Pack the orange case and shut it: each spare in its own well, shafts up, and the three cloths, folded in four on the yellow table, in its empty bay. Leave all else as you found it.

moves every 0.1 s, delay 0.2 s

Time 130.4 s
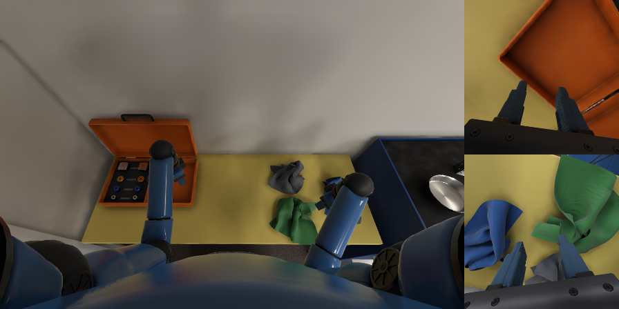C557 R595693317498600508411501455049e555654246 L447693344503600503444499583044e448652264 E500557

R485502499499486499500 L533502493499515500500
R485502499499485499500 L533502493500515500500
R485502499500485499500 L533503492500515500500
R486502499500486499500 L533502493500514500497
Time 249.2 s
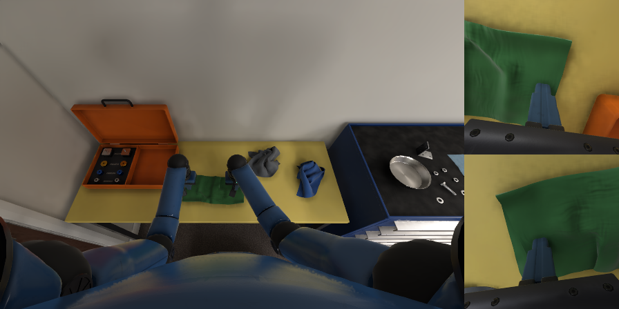C557 R507722346499600500400499500000e542648276 L449722347500600500400500505000e449652268 E500557

R506502499 L491502498
R505502499 L492502498
hold
R502502500
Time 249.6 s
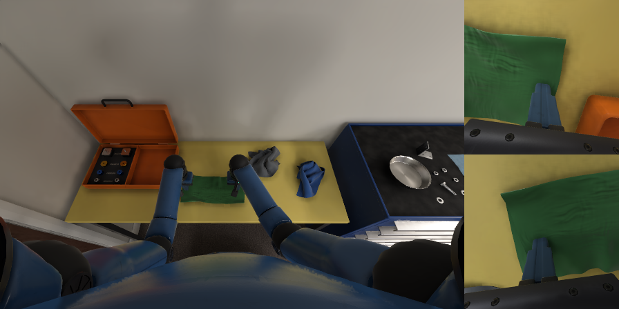C557 R509722346499600500400499500000e543649276 L446722346500600500400500505000e448652267 E500557

L498502499
hold
R502501499 L498501499
R502496499 L499495499
R501489500 L499489499
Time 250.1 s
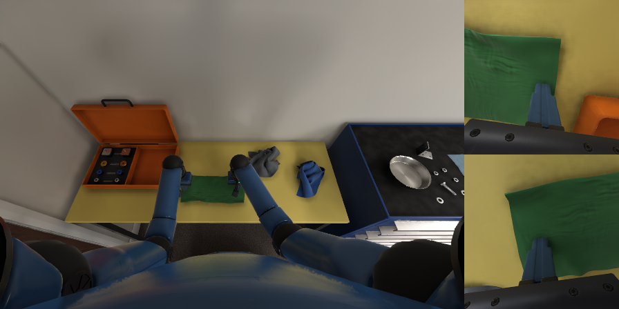C557 R509722346499600500400499500000e544649276 L445722346500600500400500504000e448652267 E500557

R500481500 L500482500
R502477498500499500510 L502477499500500500510
R505478497501495500507 L506479499500500500509
R509482496501491500510 L511484499500500500518
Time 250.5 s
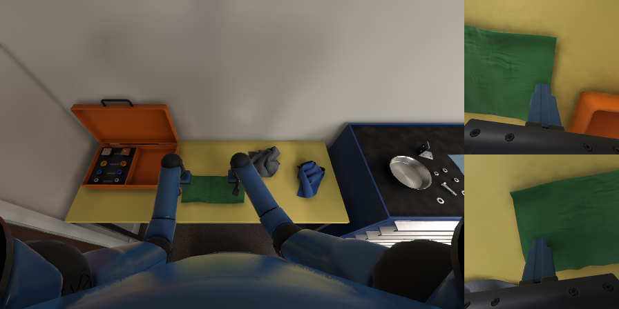C557 R510717346499600500400499500000e544649274 L445717345500600500400500504000e448652265 E500557

R513488494501488500500 L514489499500499500500
R515492492501486500510 L517494499500499500520
R515493492501485501500 L518495500
R515493492501485501505 L518495499500499500511
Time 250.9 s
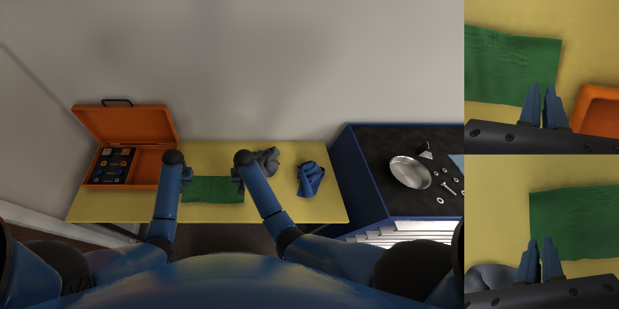C557 R513709344499600501401499487010e547650270 L449710345500600500400500504018e449652265 E500557

R515493492501485500500 L517495499
R515493492501485500505 L517495499500499500510
R516493492501485501500 L518495499
R516493493502486501505 L518495499500500500511
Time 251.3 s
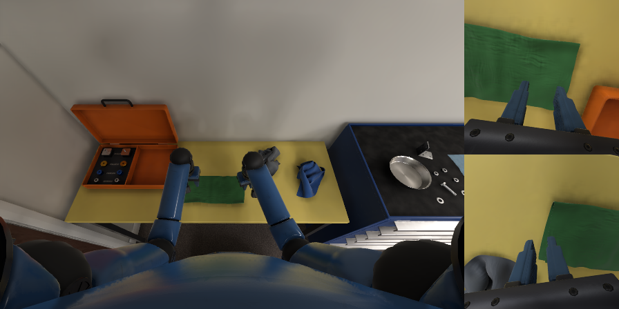C557 R520706341498600503407499464020e550652264 L457708344500600500400500503039e450652265 E500557

R515494492502486500500 L518495498
R515493492501485500505 L518495498500499499510
R515493492501485501500 L517496499
R515493492501485501505 L517496499500499500510
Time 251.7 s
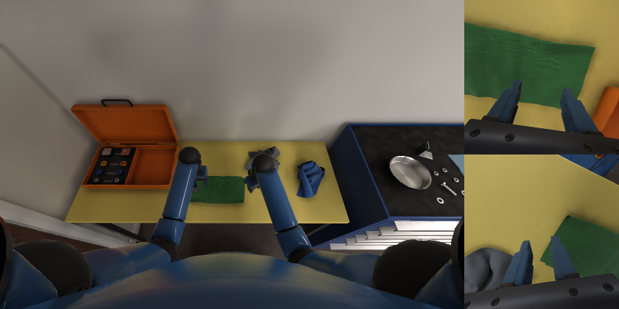C557 R527703337496600505417499444030e553653258 L465705344499600500400499502060e452652265 E500557

R515493492501486500500 L517495499
R514493492501486500504 L516495499500499500507
R512495493501488500500 L514496499
R510496495501490500500 L512497499500500499503
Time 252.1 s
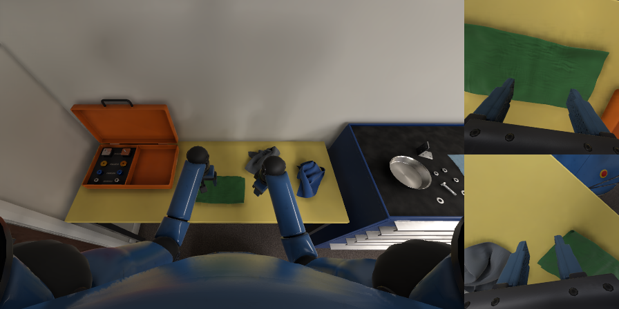C557 R533700334493600505430499428040e555653254 L472704343500600500400500500080e453652266 E500557

R507497496501493500500 L509497500
R505497497500495500500 L506498500
hold
hold
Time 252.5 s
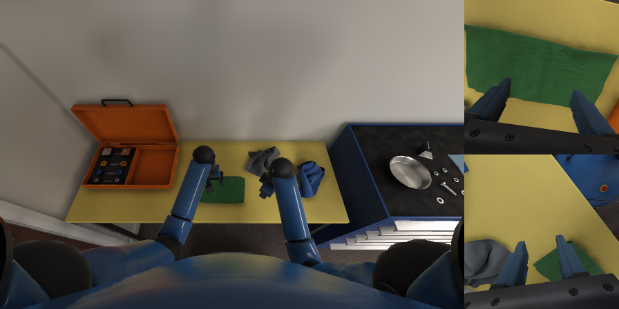C557 R538698331492600505444500417044e556654250 L478702343500600500400500500090e454651267 E500557

hold
R500500500 L501507500
L501514500
L501520499
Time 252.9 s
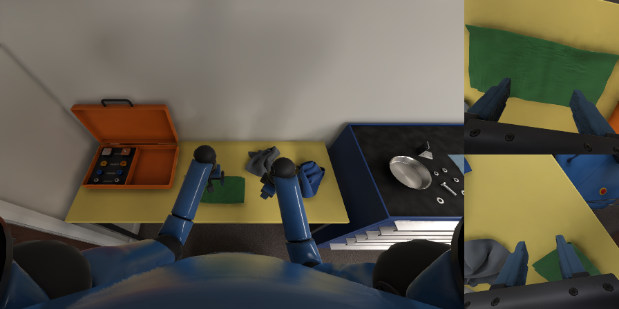C557 R539697331492600505446500416044e556654250 L479702343500600500400500500090e455651267 E500557

L501524500500499500500
L500524500
L500521500500500500500
L500517500
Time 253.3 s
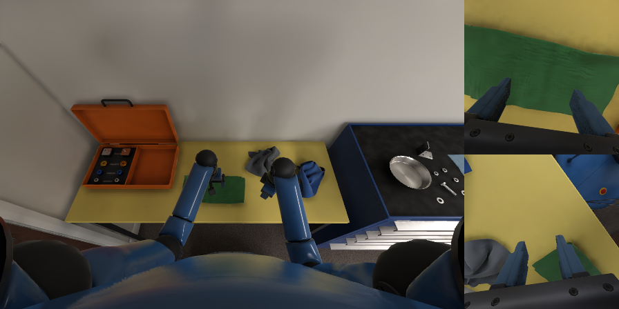C557 R539697331492600505446500416044e556654250 L479709343500600500400500500090e455651267 E500557

L500513500
L500507500
hold
hold
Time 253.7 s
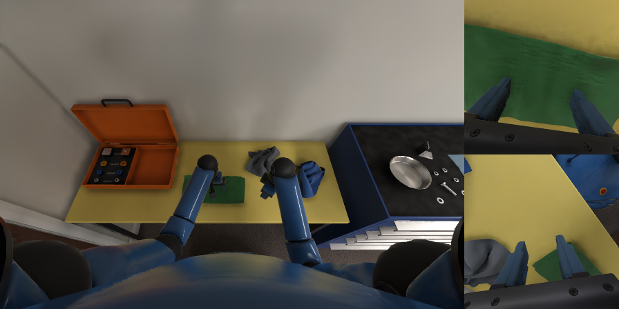C557 R539697331492600505446500416044e556654250 L479718343500600500400500499090e455651268 E500557

L500503499
L500506499
L500507500
L500507500
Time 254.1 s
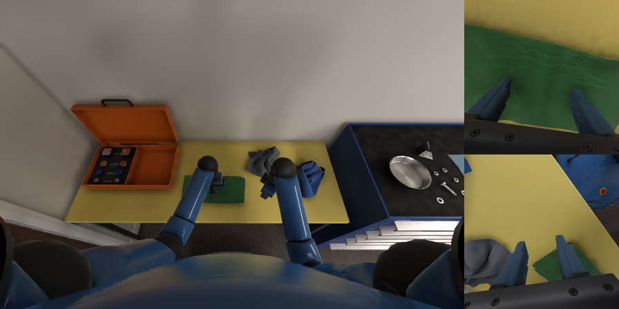C557 R539697331492600505446500416044e556654250 L479719343500600500400500499090e455651268 E500557

L500504500
hold
hold
hold
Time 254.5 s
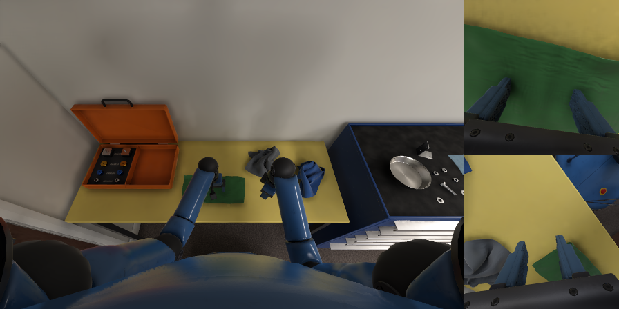C557 R539697331492600505446500416044e556654251 L479722343500600500400500499090e455651268 E500557

L500502500500500500492
hold
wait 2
L499502499500500500494
hold
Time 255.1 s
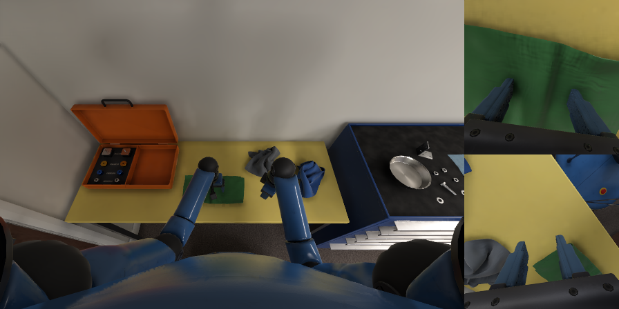C557 R539697331492600505446500416044e556654251 L479722344500600500400500499082e455651268 E500557

hold
hold
L500502499499500500494
hold
L500502500500500500500
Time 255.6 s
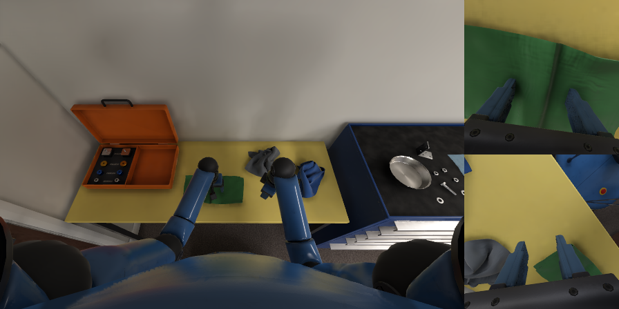C557 R539697331492600505446500416044e556654251 L479722343500600500400500499071e455651268 E500557

hold
hold
L499502499500500500494
hold
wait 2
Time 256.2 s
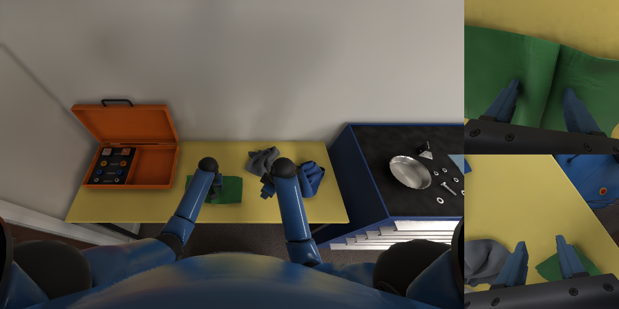C557 R539697331492600505446500416044e556654251 L479722343500600500400500499065e455651268 E500557

L500502499500500500494
hold
hold
hold
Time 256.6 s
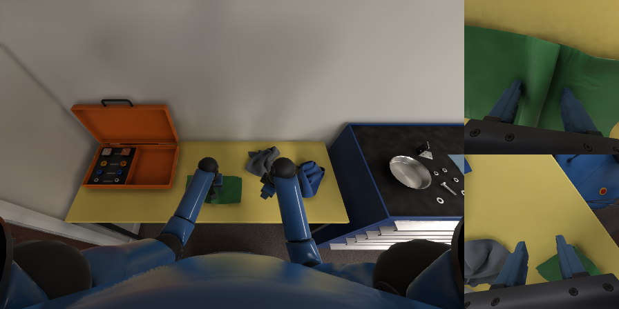C557 R539697331492600505446500416044e556654251 L479722343500600500400500499059e455651268 E500557

L500502500499500500494
hold
hold
hold
L499502499500500500494
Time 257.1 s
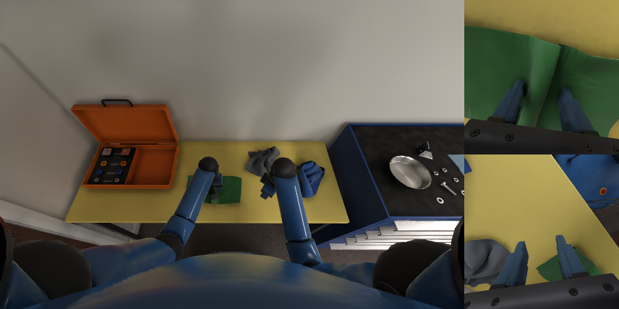C557 R539697331492600505446500416044e556654251 L479722344500600500400500499053e455651269 E500557

hold
hold
hold
L500502499500500500494
hold
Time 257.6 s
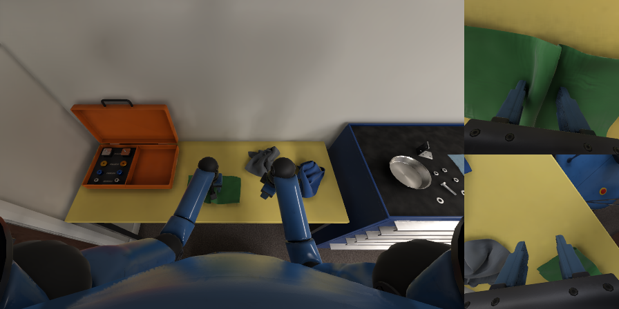C557 R539697331492600505446500416044e556654251 L479722343500600500400500499047e455651268 E500557

hold
hold
L499502500500500500494
hold
hold
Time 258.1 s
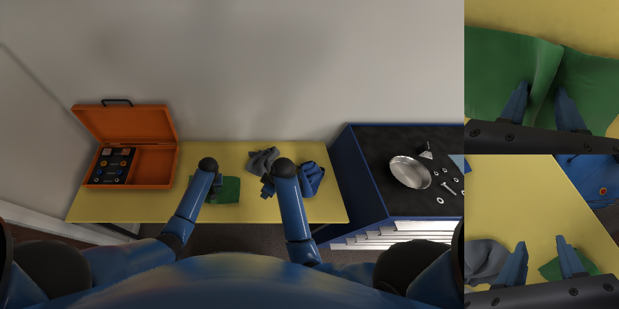C557 R539697331492600505446500416044e556654251 L479722343500600500400500499041e455651268 E500557

hold
L500502499499500500494
hold
L500502499500500500500
hold
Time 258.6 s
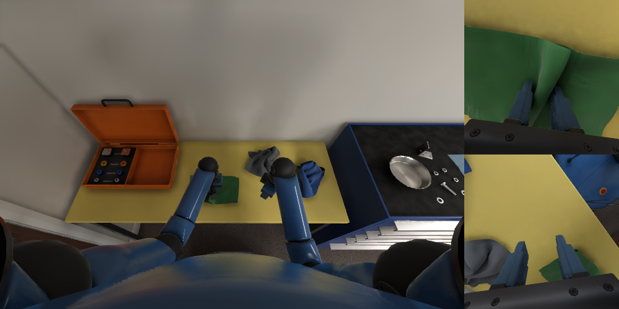C557 R539697331492600505446500416044e556654251 L479722343500600500400500499029e455651268 E500557

hold
L499502499500500500494
hold
hold
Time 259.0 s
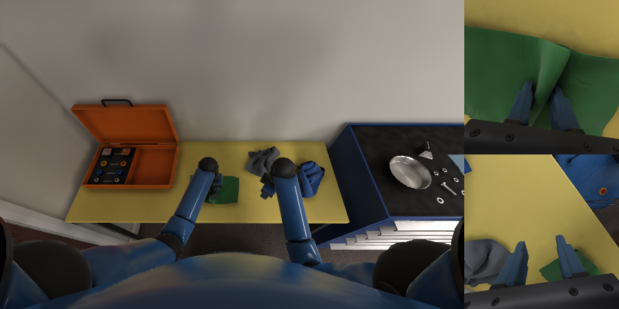C557 R539697331492600505446500416044e556654251 L479722343500600500400500499024e455651268 E500557

L500502500499500500493
hold
L500502499500500500500
L500502499500500500494
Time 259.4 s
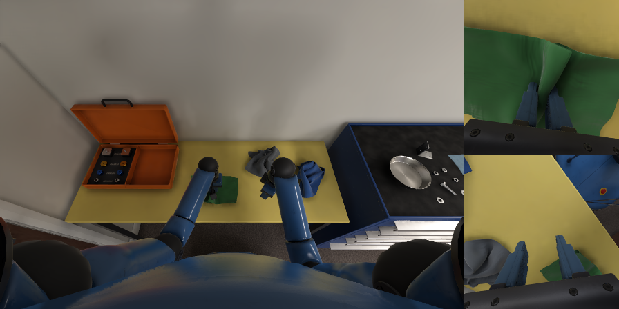C557 R539697331492600505446500416044e556654251 L479722344500600500400500499017e455651268 E500557

hold
L499502500500500500494
L499502500500500500494
hold
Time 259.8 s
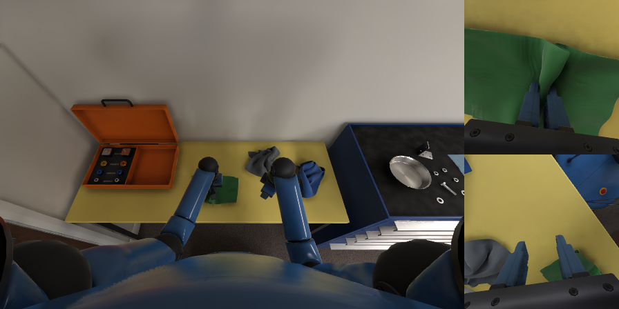C557 R539697331492600505446500416044e556654251 L479722343500600500400500499007e455651268 E500557

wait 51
L500495499
L500487499
L500480500
L501476500
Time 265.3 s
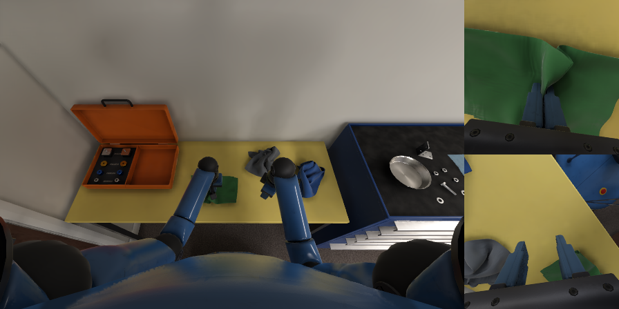C557 R539697331492600505446500416044e556654250 L479721343500600500400500499007e455651268 E500557

L502474500
L503474500
L505475500
L506476500
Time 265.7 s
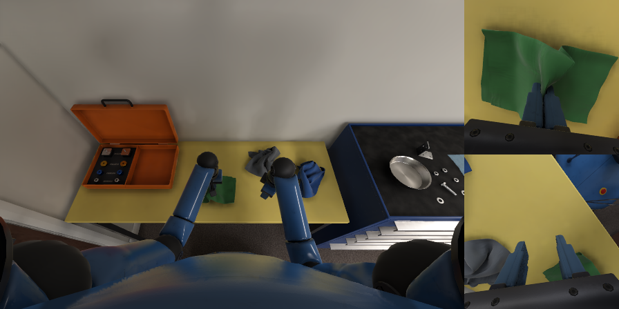C557 R539697331492600505446500416044e556654250 L480712343500600500400500499007e455651267 E500557

L506475500
L507475500
L508476500
L508477500
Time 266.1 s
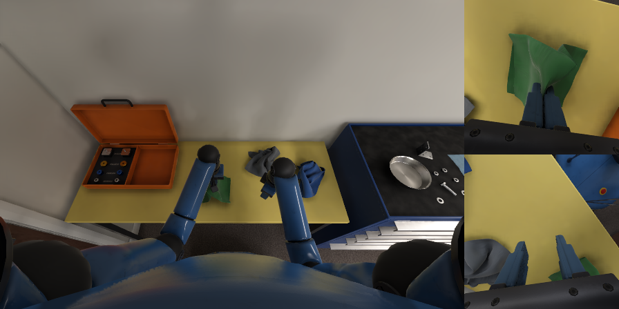C557 R539697331492600505446500416044e556654250 L482700343500600500400500499007e456651268 E500557

L506481500
L505487499
L503493500
hold
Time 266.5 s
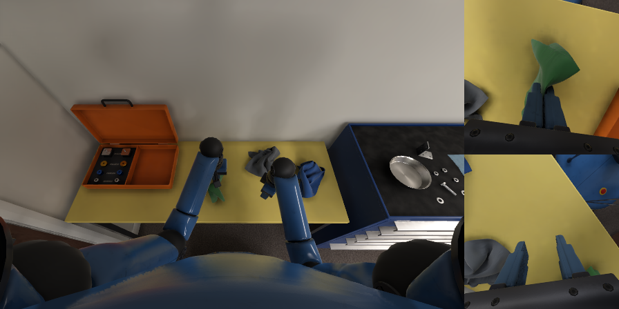C557 R539697331492600505446500416044e556654250 L485691343500600500400500499007e457650271 E500557

hold
hold
hold
hold
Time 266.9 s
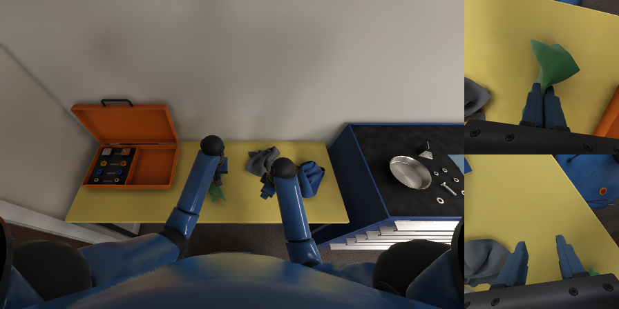C557 R539697331492600505446500416044e556654250 L486688343500600500400500499007e458650271 E500557

hold
hold
hold
hold
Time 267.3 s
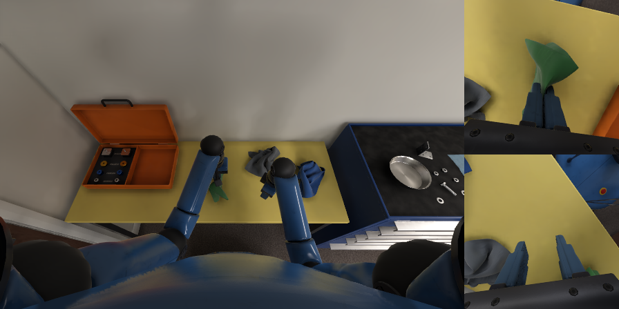C557 R539697331492600505446500416044e556654250 L486688343500600500400500499007e458650271 E500557

hold
hold
hold
hold
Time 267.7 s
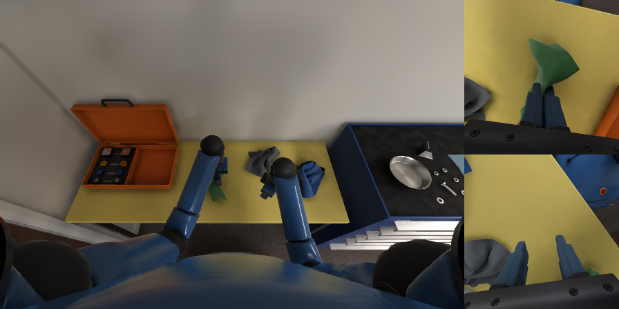C557 R539697331492600505446500416044e556654250 L486688343500600500400500499007e458650271 E500557

hold
hold
hold
hold
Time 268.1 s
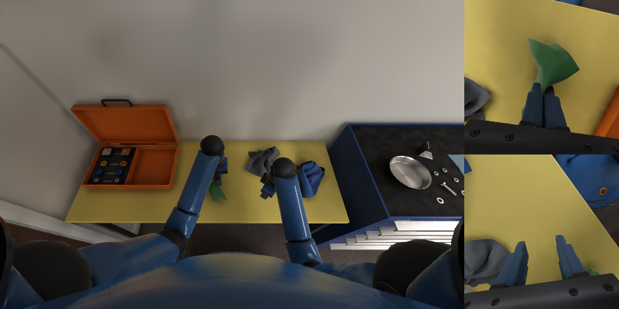C557 R539697331492600505446500416044e556654250 L486688343500600500400500499007e458650271 E500557

hold
hold
hold
hold
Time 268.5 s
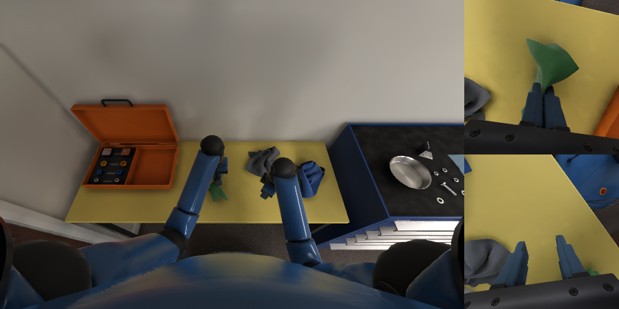C557 R539697331492600505446500416044e556654250 L486688343500600500400500499007e458650271 E500557

hold
hold
hold
hold
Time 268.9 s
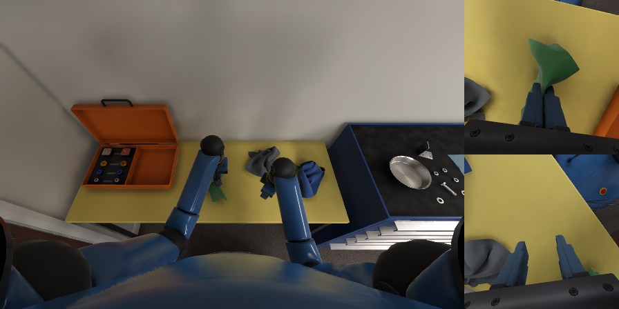C557 R539697331492600505446500416044e556654250 L486688343500600500400500499007e458650271 E500557

hold
hold
hold
hold
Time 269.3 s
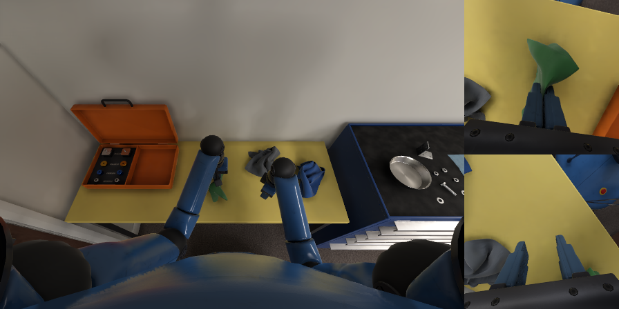C557 R539697331492600505446500416044e556654250 L486688343500600500400500499007e458650271 E500557

hold
hold
hold
L497505500500500496500
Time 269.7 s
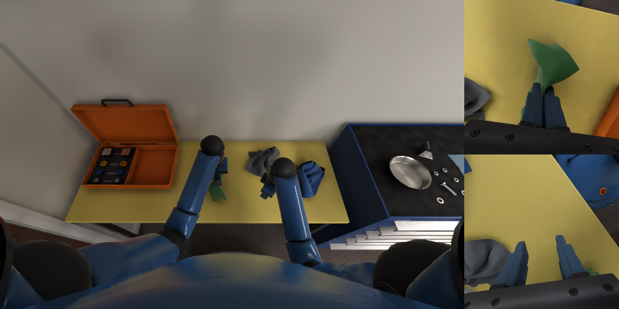C557 R539697331492600505446500416044e556654250 L486688343500600500400500499007e458650271 E500557

L493511500500500493500
L490515499500500491500
L489516499500500490500
L488515500501500490500
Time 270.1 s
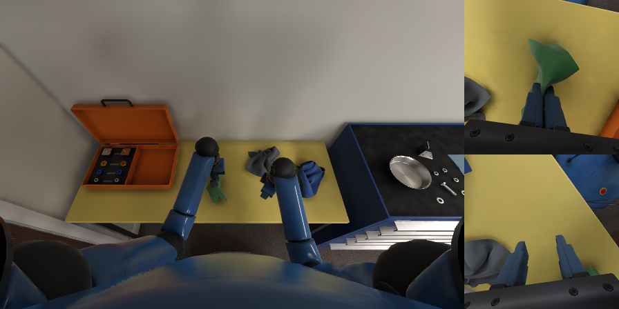C557 R539697331492600505446500416044e556654250 L484691343505600500400505499007e456651270 E500557

L488514500501500490500
L487514500500500491500
L486514500500500491500
L486513500500500491500
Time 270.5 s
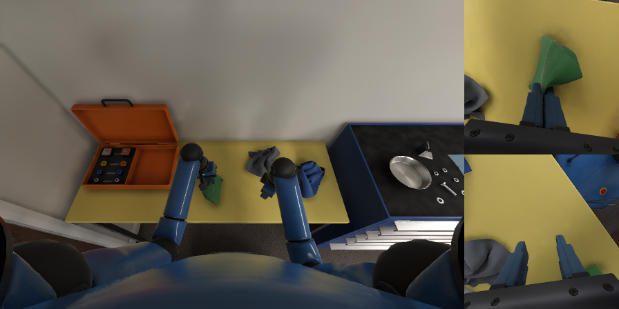C557 R539697331492600505446500416044e556654250 L479698343523597500403523499007e452652266 E500557

L486512500500500491500
L486513500500500491500
L487513499500500491500
L487513499501500491500
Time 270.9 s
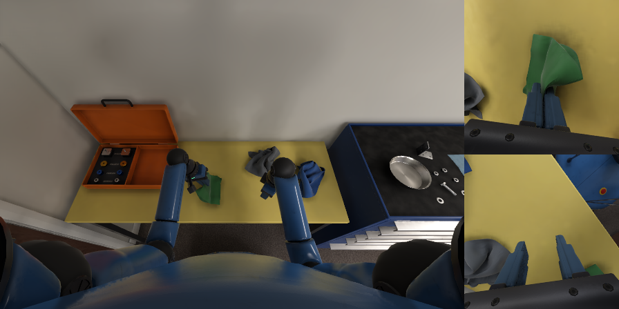C557 R539697331492600505446500416044e556654250 L473704343536593500407536499007e449652263 E500557

L486512500500500491500
L487512500500500491500
L488511500500500491500
L488510500500500492500
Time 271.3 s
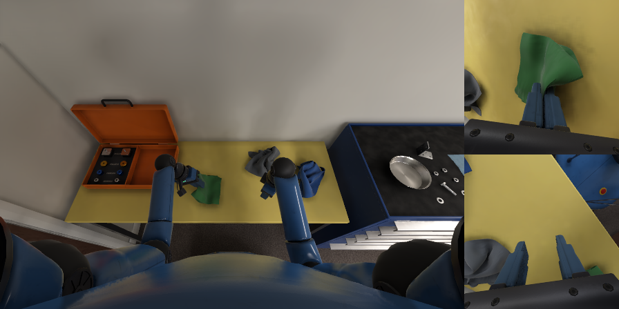C557 R539697331492600505446500416044e556654250 L467709343548588500412548500007e447652264 E500557

L489509501500500492500
L491508500500500492500
L492507500500500493500
L495504500
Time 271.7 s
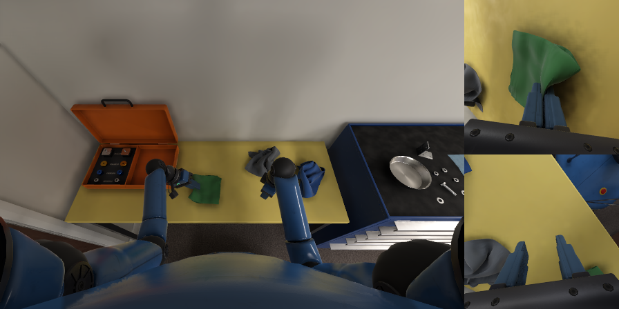C557 R539697331492600505446500416044e556654250 L462715343561580500420561500007e445652267 E500557

hold
hold
hold
hold
L500500500500500500513
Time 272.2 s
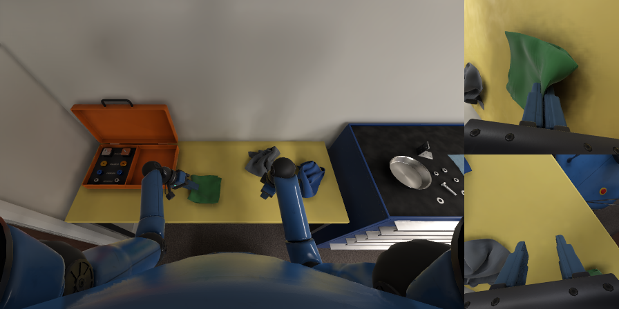C557 R539697331492600505446500416044e556654250 L460716343564577500423564500007e443651269 E500557

hold
hold
hold
hold
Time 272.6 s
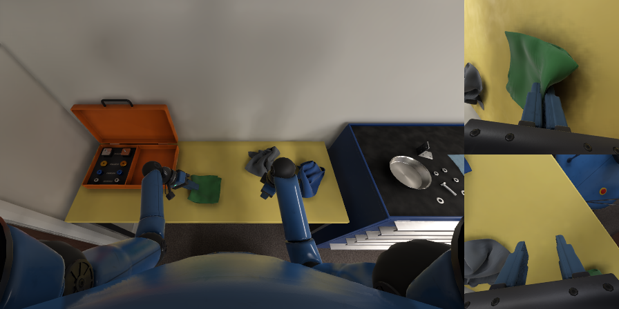C557 R539697331492600505446500416044e556654250 L460716343564577500423564500015e443651268 E500557

hold
L500499500
L496494500
L492489499500500500504
L490486499
L489485499500500500507
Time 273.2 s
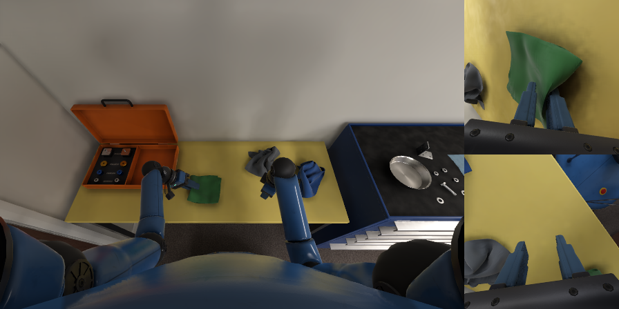C557 R539697331492600505446500416044e556654250 L459715343564577500423564500020e443651268 E500557

L490486499
L491487498500500501509
L492488497500500506500
L493490496500500511505
